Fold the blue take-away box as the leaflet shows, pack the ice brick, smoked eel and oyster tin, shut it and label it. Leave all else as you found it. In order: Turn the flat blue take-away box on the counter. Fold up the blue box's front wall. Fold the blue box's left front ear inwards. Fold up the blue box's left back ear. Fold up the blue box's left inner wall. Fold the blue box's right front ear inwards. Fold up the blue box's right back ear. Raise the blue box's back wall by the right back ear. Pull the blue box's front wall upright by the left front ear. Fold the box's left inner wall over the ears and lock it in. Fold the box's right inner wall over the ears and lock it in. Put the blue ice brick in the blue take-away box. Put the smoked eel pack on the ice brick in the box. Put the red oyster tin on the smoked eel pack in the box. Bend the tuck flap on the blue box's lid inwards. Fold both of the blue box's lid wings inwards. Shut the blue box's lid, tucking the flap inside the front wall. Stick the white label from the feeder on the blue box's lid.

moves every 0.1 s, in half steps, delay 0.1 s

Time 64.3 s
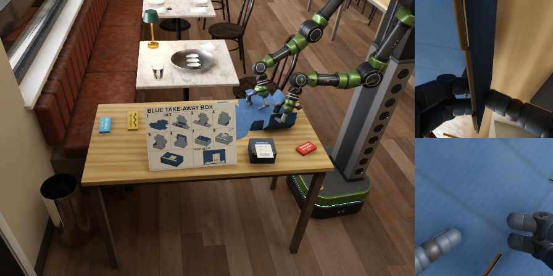C540 R578792666472595487423486562043t500470629i512530630m488530631e649691710 L595767604459590518508523403003t500509626i512488629m488489629e702706618

L508450468t500519502i500484501m500483501
L506438473t500514502i500488501
L504452483
Lt500503501
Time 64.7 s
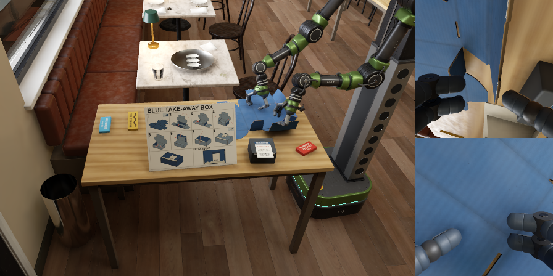C540 R578792666472595487423486562043t500470629i512530630m488530631e649691710 L596762598459590517508523403038t500528629i512473630m488473630e703706617

hold
hold
hold
R516492506t500483506 L492462521505498498500
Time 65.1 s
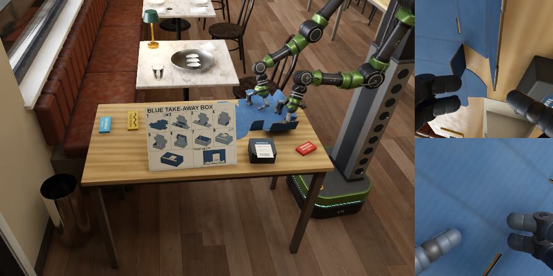C540 R578792666472595487423486562043t500470629i512530630m488530631e649691710 L597759597459590517508522403043t500531630i512471630m488470630e703706617

R518452505506498504500 L483426547512496497500
R518416505511488510500 L470418585520494496500
R516392506514474518500t500497501 L465440616528492494500
R529400516520458526500t500511496 L465480635534490492500
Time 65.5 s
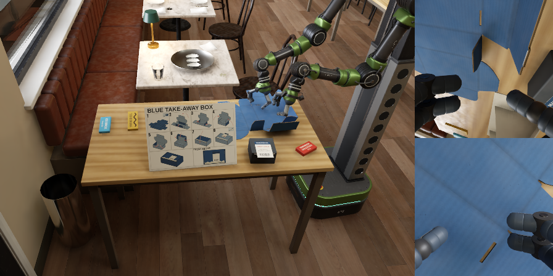C540 R579784667470595489421482559059t500454635i512530630m488530631e657697712 L593749605460589523511529405043t500531630i512471630m488470630e700706617

R544424525527444532500t500514495 L468516641537488490500
R558452532530436535500t500511496 L471554633537488490500
R564470535533432536500 L475582618537488490500
R569482538533432536500 L482612589535488491500
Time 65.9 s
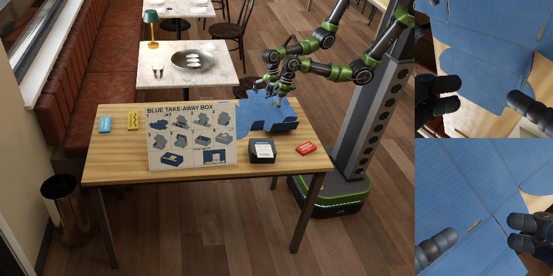C540 R586772671457590491412461528046t500467630i512530630m488530631e671703715 L588752629463585538519547414043t500531630i512471630m488470630e692703620

R571486539534432538500 L487632560532490493500
R572492540534432538500 L493648529522492495500
R572494540533432536500 L496648511
R572496540533432536500 L500622500504498500500
